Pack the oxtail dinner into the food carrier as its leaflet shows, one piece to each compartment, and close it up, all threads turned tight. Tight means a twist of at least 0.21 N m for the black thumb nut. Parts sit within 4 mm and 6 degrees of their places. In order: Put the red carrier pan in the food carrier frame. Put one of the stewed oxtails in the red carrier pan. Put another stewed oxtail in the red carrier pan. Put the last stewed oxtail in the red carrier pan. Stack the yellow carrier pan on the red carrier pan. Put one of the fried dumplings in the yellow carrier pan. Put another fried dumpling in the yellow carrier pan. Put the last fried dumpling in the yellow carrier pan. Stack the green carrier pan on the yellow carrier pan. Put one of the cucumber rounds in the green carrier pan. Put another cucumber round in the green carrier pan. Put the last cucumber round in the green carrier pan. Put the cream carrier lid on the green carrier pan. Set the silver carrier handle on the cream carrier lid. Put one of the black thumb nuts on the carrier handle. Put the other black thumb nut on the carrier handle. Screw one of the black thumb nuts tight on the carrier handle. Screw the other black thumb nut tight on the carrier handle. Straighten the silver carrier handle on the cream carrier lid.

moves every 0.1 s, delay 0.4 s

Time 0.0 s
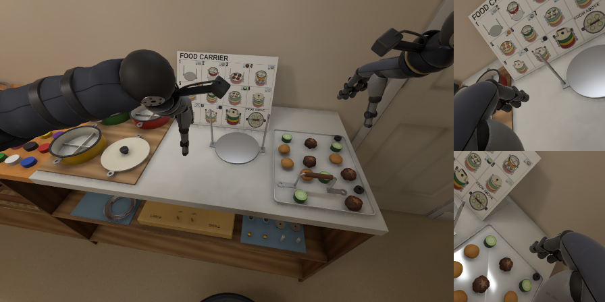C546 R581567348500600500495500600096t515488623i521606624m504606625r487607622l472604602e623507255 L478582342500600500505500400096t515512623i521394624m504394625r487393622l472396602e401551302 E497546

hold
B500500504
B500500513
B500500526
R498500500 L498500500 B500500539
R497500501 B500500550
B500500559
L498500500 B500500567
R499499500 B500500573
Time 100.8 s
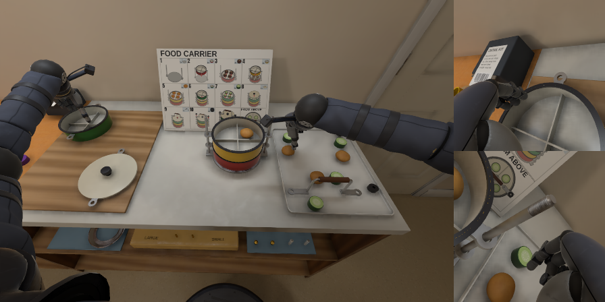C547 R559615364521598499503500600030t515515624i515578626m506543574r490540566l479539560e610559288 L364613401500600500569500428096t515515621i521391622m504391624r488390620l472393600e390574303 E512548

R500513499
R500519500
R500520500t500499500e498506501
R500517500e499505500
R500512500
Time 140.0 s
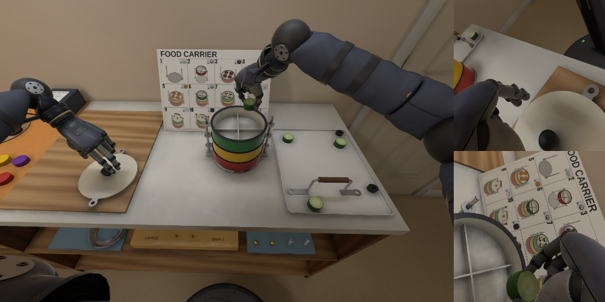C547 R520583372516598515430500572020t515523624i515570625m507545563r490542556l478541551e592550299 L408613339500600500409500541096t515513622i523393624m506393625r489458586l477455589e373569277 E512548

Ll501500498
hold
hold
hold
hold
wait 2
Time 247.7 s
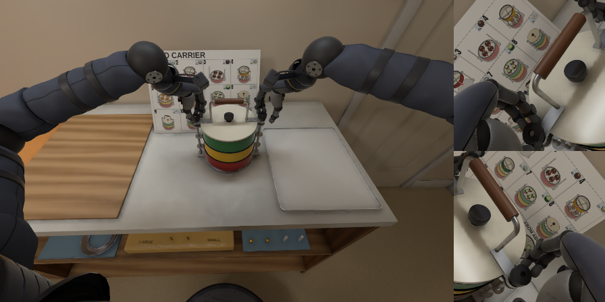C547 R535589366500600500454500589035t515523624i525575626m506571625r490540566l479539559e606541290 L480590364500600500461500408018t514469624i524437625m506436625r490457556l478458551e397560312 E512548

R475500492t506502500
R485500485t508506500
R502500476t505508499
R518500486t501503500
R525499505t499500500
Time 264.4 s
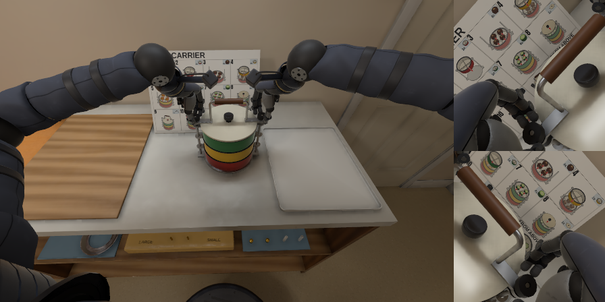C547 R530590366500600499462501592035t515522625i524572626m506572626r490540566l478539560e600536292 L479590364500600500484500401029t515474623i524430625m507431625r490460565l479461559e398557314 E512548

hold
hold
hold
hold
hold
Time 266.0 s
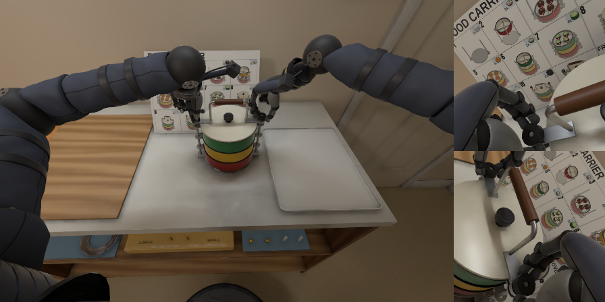C547 R530590366500600500425500566023t515528624i524566625m506567625r490540566l478539560e603545293 L480590364500600500531500405023t515472624i524434625m507433625r490460566l479461559e410555321 E512548

Rt504532487i498486495m499489494 Lt505459479i497519492r500500497
R499500500500510500500i498486495r501500497l501500497 L500500500500510500500i496520492m499520491r500500497l501499498
R499499500500526500500t505530487m500488494r500500497 L500500500500526500500t505460480l500500498
R499499500500536500500t507534484i498484494m500486493l501501498 L500500500500536500500t504463482i497519493m500518491r500500497l500500498
R499499501500539500500t510537482i497482494m500483492r500500497l500500498 L499500500500538499500t501466484i499519493m502516492r500499497l500500498
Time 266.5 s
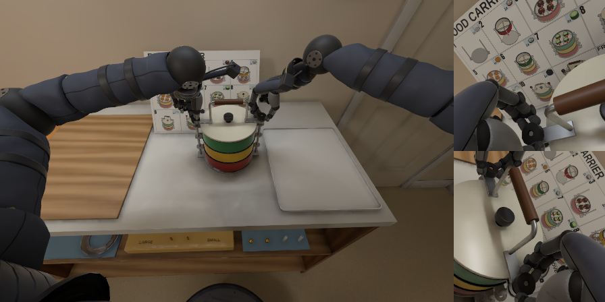C547 R530590366500600500425500566018t514531623i524565625m506563624r490540564l479539558e603545293 L479591364500600500531500405017t515469624i524438625m506436625r490460563l479461556e410555321 E512548

R500499501500540500500t514538481i497483494m499481491l500500498e484477503 L500500500500539499500t497469486i499518493m501514494l500499498
R501499501500540500500t517537481m499481491r500501497l500500498 L502499500500539500500t492471488i499518494m500511496r500499498l500499498e481501485
R501499501500530500500t520536482l500501498 L502499500500529500500t490473489i498516494m500509496r500499498
Rt521535483i496488495m500483492r500501498l500501498 L502499500500514499500t488474489m501508496l500499499
R504499501500504500500t521533485i496490496r500501498 Lt486476490i498515494m501507496r500499499
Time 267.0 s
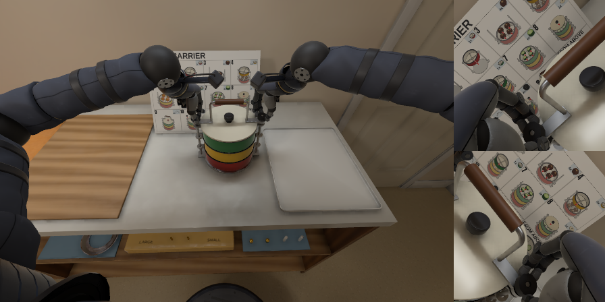C547 R530590366500600499469501595016t505532622i524561624m506565624r490540560l479540554e602537292 L479591364500600500479500402016t524468624i523436625m506439624r490460558l479460553e400557315 E512548

R504499501t522531486m499483493l500501499 Lt485477491i499515495m501507497r499498499
R501500500500500500500t522529488i496491497m499484493r499501499 Lt485475490
Rt521529487r499502499 Lt485475490
Lt485475489
Rr500501500
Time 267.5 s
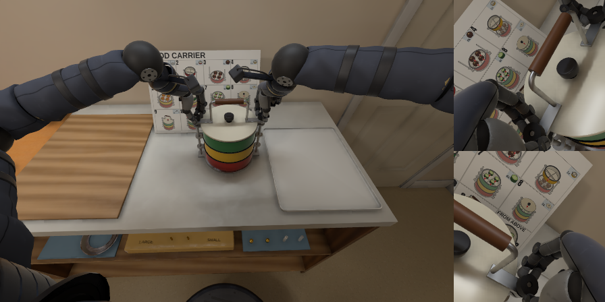C547 R530590366499600500502500600015t506533622i525560624m507566624r490542557l478541551e596531294 L480590365500600500448500415016t524469624i523437625m505439624r490458556l478459551e395557311 E512548

Lt487475489i498511496m501510495
R500500500500500500500
Rt517530486i497489495m499483492
hold
hold
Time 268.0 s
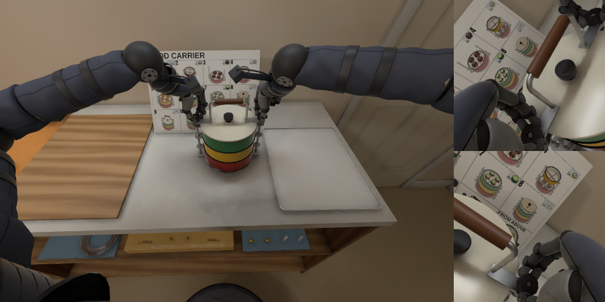C547 R529590366499600500500500600017t512532623i524562625m506566625r490543556l478542551e595531294 L480590364501600500448500415016t520469624i524439625m505437625r489457556l478458551e395557311 E512548

R502500502499499499500t512520493i498492498m500489496 L499499501500496501500t494484495i499506498m500507497
R503499503499493499500t502505499i499498500m500497499 L499500501500490501500t498496499i500502499m500502499
R503499502500482500500t499499500i500501500m500501500 L499500501500480500500t500501500i500499500m500499500
R503500502500471500500t499498500i500503500m500503500 L499500501500470500500t500502500i500498500m500498500
R503500501500466500500t499498499i500504500m500504500 L499500501500466501500t500503500i499497500m500497500
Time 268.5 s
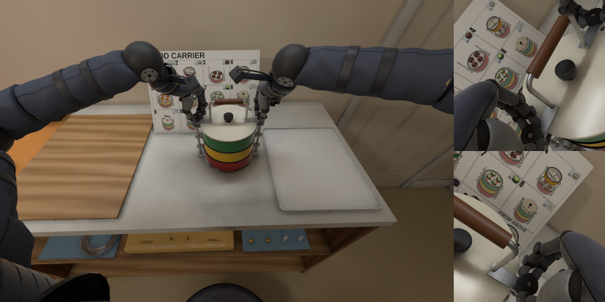C547 R529590365499600500499500600017t513532623i525562624m505566624r490543556l478542551e596532294 L480590364500600500449500414016t520469624i524439625m506437624r489457556l478458551e395557311 E512548

R501500501500465500500t499495499i500505500m500506500r500499501l500500501e511515497 L500500500500466501500t499505500i499495500m500495500r500501501l500500501
R500500501500465501500t501493500i499507500m501504500r500498503l501498503 L500500500500465500500t497507500i499492500m500494500r500502504
R499499500500467501500i499505501m501501501r500497504l500499503 L500500500500467500500t497505500i500494500m500497500r500501503l501502505e525495516
R500500499501480501500t502497501r500499506l501498505 L501500500500480501500t497502500m500498500r500501506l501501503
R500500500501493500500r500499504l500500503 L501500500500493501500l501502504
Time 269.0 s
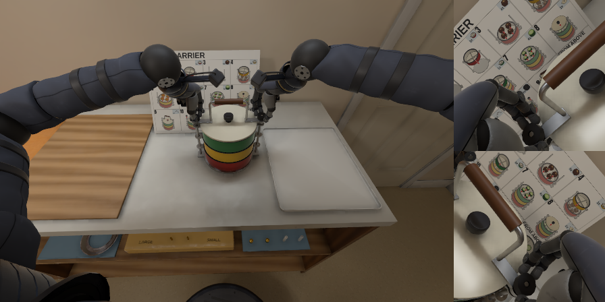C547 R530590366501600499455501589025t513527623i525566625m505569624r490543556l478542551e601537292 L480590364500600500494500400024t520473624i524435625m506433625r489457556l478458551e400557315 E512548

R500500499500499500500l500500503 Lr500500504l501502503
Rr500500502l500500502 Lt499500500r500500502l501501503
Rr500500502 Lr500500502
Rr500500502l501500501 Ll500500501
Rt500508500i500491500m500491500r500500502l501499501 Lt500492500i500507500m500507500r500501502l500500501
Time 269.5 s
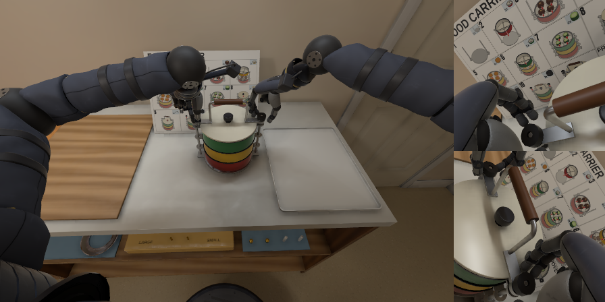C547 R530590366500600500425500567035t514521624i524572626m506572625r490540563l478540557e602544292 L480590364500600501531500405035t516478624i524428625m506428625r490459563l479461556e410555321 E512548

Rt500512500i500488500m500489500 Lt500489500i500511500m500511500
Ri500493499m500494499 Lt500495500i500505500m500505500
Rt501500500i499498499m500499499 Lt500490497i499502499m500502499r500500499
Rt502514496i498490497m500492497r500500499l500500499 Lt502474490i498509496m500509495r500500497l500499498
Rt504529488i497482494m499484493r500500497l500500498 Lt505461481i497517493m499517492l501500497
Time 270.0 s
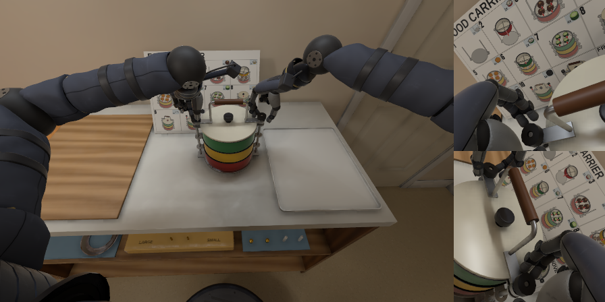C547 R530590366500600500426500567026t515525624i524567626m506567626r490540565l479539559e603544292 L480590364500600500531500405027t515474624i524432625m506432625r490460566l479462559e410555321 E512548

Rt505540480i496476491m499478490l501500497 Lt505461480i498518493m499517491r500500497l501499497
Rt505538481m499480490r500500497l501501497 Lt506460480i498520493m499519491r500500497l501499497
R500499500500508500500t505537482r500500497 L499499501500508500500r500500497
R500499500500524500500t505535484i497478492m499482492r500500497l501501498 L499499501500524500500i496519493r500500497l500500498
R500500500500535499500t506532486i498480492m501483492r500500497l500500498 L498499501500535500500i496516494r500499497l500500498
R501500501500539499500t509528488i499483494m501485493l500500498 L499499501500539499500t503463482m501517493l500500498
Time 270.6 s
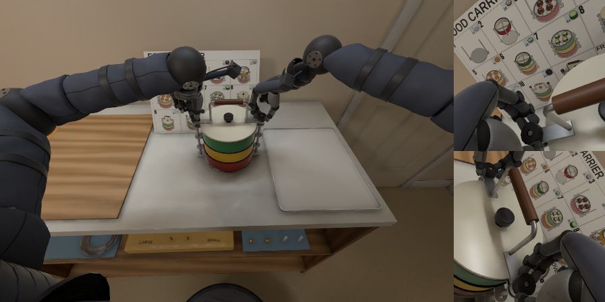C547 R530590366500600500426500567017t514531624i524564626m506562625r490540563l479539557e603544293 L480591364500600500531500405018t514469623i523436624m505436624r490460563l479461556e410556321 E512548

R502500501500540500500t512524491i499487495m500486494r500501497l500500498e485476502 L500499501500539499500t500465483m501515493r500499498l500499498
R502499501500540500500t515520493i498491497m498487495l500501498 L501499501501539500500t495467484m501513494r500499498
R502499501500531500500t518518495i497494498m498488495 L503499500501531500500t491469485i497517493m502510495l500499499e488500490
R502499500500516500500t519516496r500501499l500501499 L504498500500516499500t487472487m502508496r500499499l500499499
Rt517516496i497494498m500490496l500501499 Lt486473488i498515494r500499499
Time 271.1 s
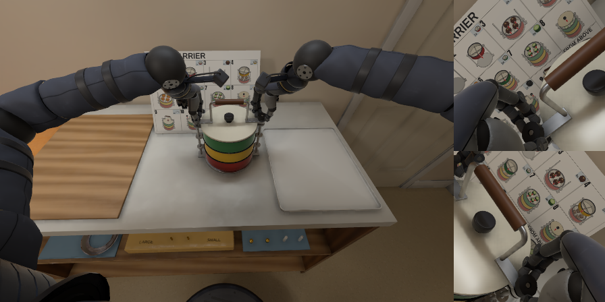C547 R530590366500600499461501592016t506531623i524560625m507564626r490540559l479540554e602537292 L480591364500600499487499401015t522468623i524437625m504438623r490459559l479460553e401557315 E512548

R502499500t512518494i497492497m500489495r499501499 Lt485473488
Rt512522493i497491497m500488495r499501499 L501499499t485473488m500509496r499499499
Rt511524492i497489497m500486494r500501499 Lt484472487i499514495
Rt512527490i496487496m500484493
Ri496487495 Lt484472487
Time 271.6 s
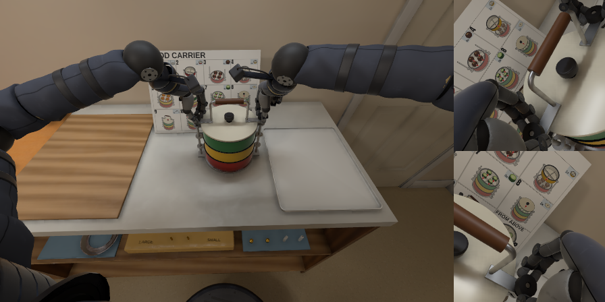C547 R530590366500600500502500600018t512529624i525561625m506563626r490541557l478541551e595530293 L480590364500600500447500415014t526467623i523437624m506439623r490458557l478458551e395557311 E512548

R501500500500500500500t512526490 Lt484473487i497512496m501512495
L499499502
hold
hold
Rt511522492i497489496m499486494 Lt491476490i499508497m500512495
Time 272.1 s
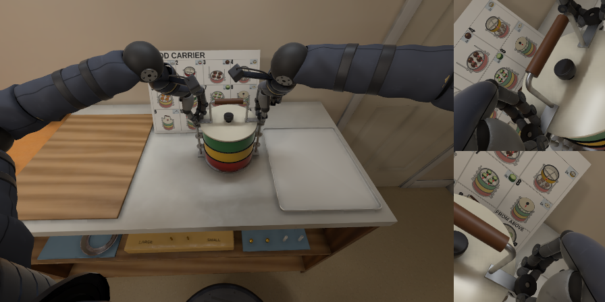C547 R530590366500600500502500600017t512530624i525561626m507564626r490542556l478542551e595530294 L480590364500600500447500415013t522466623i525440624m505437624r489457556l478458551e395557311 E512548

Rt505510498i498495499m499494498 Lt494490497i500503499m500505498
Rt500499500i500501500m500501500 Lt500501500i500499500m500499500
Rt500498500i500502500m501502500 Lt500502500i500498500m500498500
Rt501497500i500503500m501503500 Lt499503500i499497500m500497500
Rt501497500i500504500m500503500 Lt498503500i499496500m500496500
Rt502491500i500510499m500508499r500500503l500499503 Lt495510500i500490500m501492500r500500503l500501503
Rt502493500i498510499r500499504 Lt493511500i500491501m501494500r500501504
Rt502496501i498506500m500504500r500498507l501498506 Lt493508500i501495501r500502507l501502506
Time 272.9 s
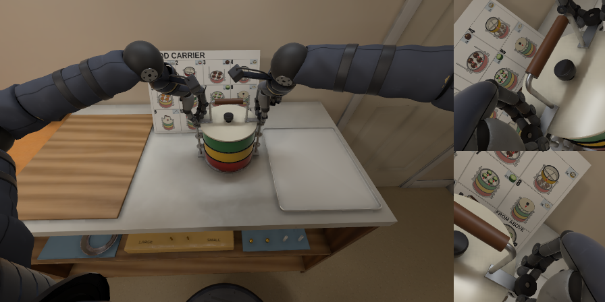C547 R530590366500600500502500600021t512528624i526563626m507566626r490542556l478542551e595530294 L480590364500600500447500415018t523469624i524438624m505435625r489457556l478458551e395557311 E512548

Rt501500500 Lt497502501i500498501m500499501l501501503
Rm499500500r500500503l500500503 Lr500499503l500500503
Ri500499500r500500502l500500502 Lr500500502l500500502
Rr500500502l500500502 Lt500499500r500500502
Lr500501502
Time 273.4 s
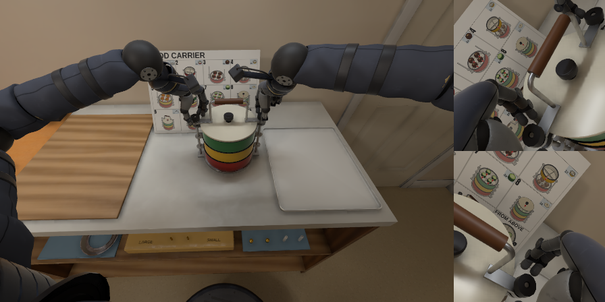C547 R530590366500600500502500600039t514520624i524574625m507574625r490541560l478540555e595530294 L480590364500600500447500415039t516481624i523427625m506427625r490459560l478460555e395557310 E512548

Rr500500502 Ll501500501
hold
hold
R499499499 Ll500501501
R499499499500501500500 L499499499
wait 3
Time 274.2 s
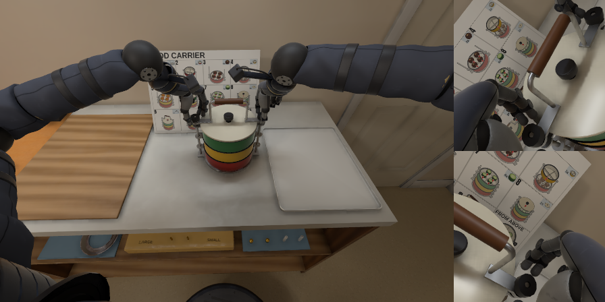C547 R530590366500600500502500600038t515521624i524573625m506574625r490541566l479539559e595530294 L480590364500600500447500415038t515480625i523427625m506426626r490460566l479460559e395557311 E512548

R501500500500495500500t500501500i500499500m500499500 L500500500500495500500t500497500i500501500m500502500
R501500501500489500500t501507499i499496499m500496499r500500498l500500499 L500500500500489500500t500493499i500503500m500504499r500500499l501499499
R501500500500479500500t500503500i500498500m500498500r500500499l501500500 L501500500500479500500t500499500i500501500m500501500r500500501l501500500
R501500500500470500500t501508499i500495500m500495499r500500498l501500499 L501500500500470501500
R502500500500466501500t500497501i500501501m500501501r500500501l500500501 L501500500500466501500r500500501
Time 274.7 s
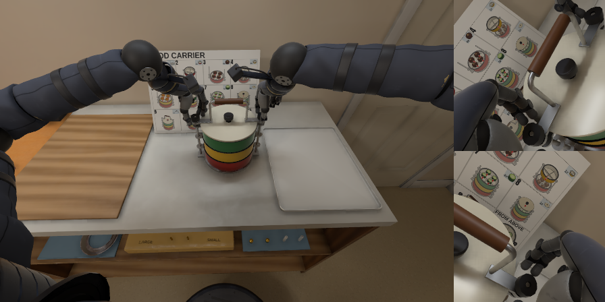C547 R530590366500600500502500600038t515521624i524573625m506574625r490541566l479539559e594530294 L479590364500600500448500415038t515480625i523427625m506427626r490460566l478461560e394557310 E512548

R502500500500465501500i500502500m500501500e513518497 L501500500500465500500
R501500500500465500500 L501500500500465500500
R499500500500467500500 L500500500500468501500e526495517
R499500500500479500500 L500500500500480501500
L500500500500492501500
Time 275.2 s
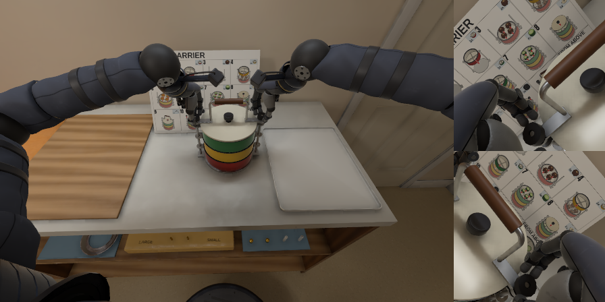C547 R530590366500600499456501590030t515525624i524570626m506570625r490540565l479539559e601536292 L479590364500600500494500400035t515478625i523428625m506428625r490460566l479461560e400557315 E512548

hold
hold
Rt500505500i500496500m500496500 Lt500495500i500504500m500505500
Rt500511500i500488500m500489500 Lt500489500i500512500m500512500
Rt500511498i500495499m500496499r500500499l500500499 Lt500488497i500505499m500505498r500500499l500499499
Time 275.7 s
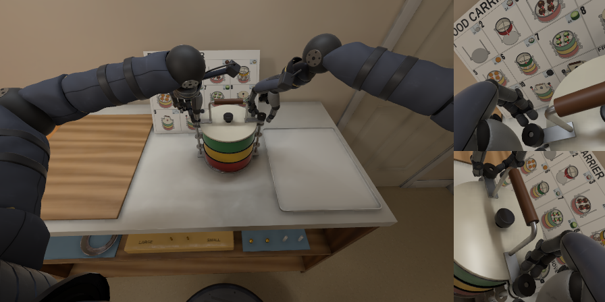C547 R530590366500600499425501567034t515522625i524572625m506571625r490541566l478539560e602544293 L479590364500600500532500405035t515478625i523428625m506428625r490460566l479461560e410555321 E512548

Rt500501500i500498500m500498500r499500500l501500500 Lt500499500i500502500m500503500l500499500
Rt501510497i499494498m500495498r500500499 Lt501491498i500505499m500505499
Rt502526491i498485496m500486495r500500498l500500498 Lt502476492i498514496m500514495r500500498l500500498
Rt505540481i497479492m499480491r500500497l500500497 Lt505461482i497521492m499520490r500500497
Rt506542478i497479491m499480490r500500497 Lt506458479i497521492m499520490l501500497
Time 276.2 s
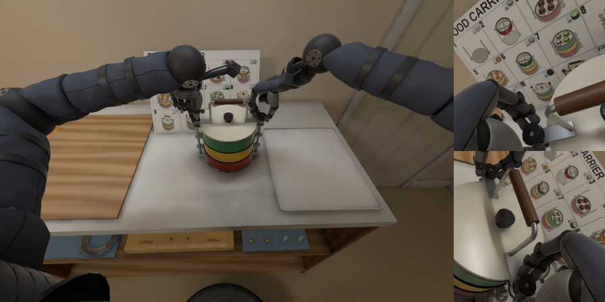C547 R530590366500600499426501567022t515528625i524565625m506566625r490541566l478539559e602544293 L479590364499600500531500405022t515472624i524435625m506435625r490460566l479461559e410555321 E512548

R500499500500502500500i496479492r500500497l501501498 L500499500500503500500t506460480r500500497l501499498
R500499501500516500500t506541479i496480492r500500497l501501498 L500499500500516500500t506461481i497520492m500519491r500500497l501499498
R500499501500531500500t506539481i496481493m500481491r500500497l501501498 L500499500500531499500t505464484i496518493m499517492l500500498
R500499501501538500500t508536483i497482493m500483492r500500497l500500498e494472497 L501499500500538499500t503468486i496517494m499515493r500500497l500500498
R501500501501539500500t510533486i497485495m500485493l500500498 L502500500500540500500t499472489i497515495m499511495l500500498
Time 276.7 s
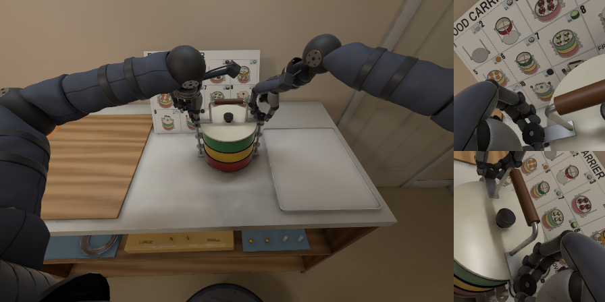C547 R530590366500600499426501567017t515531624i525562625m505563625r490540563l479540557e602544293 L479590364499600500531500405018t514470624i524437625m506438625r490460563l479460557e410555321 E512548

R502500501500540500500t514529489i498489496m499486494r500501497l500500498 L502499499500540500500t495475490i498515495m500508496r500499497l500499498
R503499501500538499500t518526491i498492497m498487495l500501498 L503499499500537499500t491478492m500507497l500499498e483501486
R503499501500524499500t519524492i498494498m498487495 L504499499500523499500t488480493m500505498r500499498l500499498
R506499501t514522493i499496499r499501499l500501499 L505499499500509499500t486480493m501504498r500499499
R507499501500503500500t513522492i499497499m499484494 Lt484480492i498517494
